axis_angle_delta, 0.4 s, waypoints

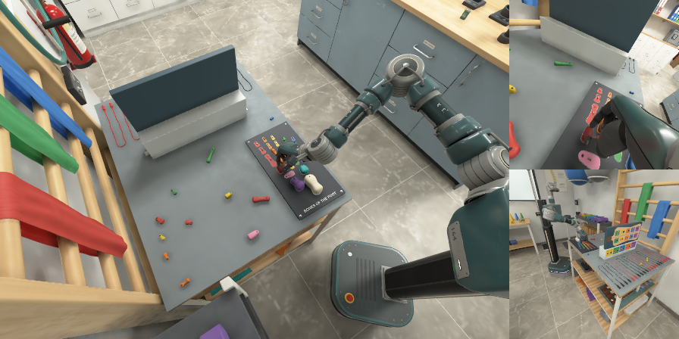R 578 -256 851, 21 20 -96, 69 -72 0, 8, tips 15 29 125, 15 61 126, 6 44 74, -10 40 66, -21 39 60. Base. Camera 568 234 1692, 11 -47 -88, -98 -19 -2

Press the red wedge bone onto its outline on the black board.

position: 0.0 0.1 0.0; gripper: 0.1; thumb: 0.0 0.8 0.0; index: 0.2 -1.0 -0.1; middle: 0.0 0.0 0.0; ring: 0.0 0.0 0.0; little: 0.1 0.0 0.0
base: 0.0 0.0 0.0
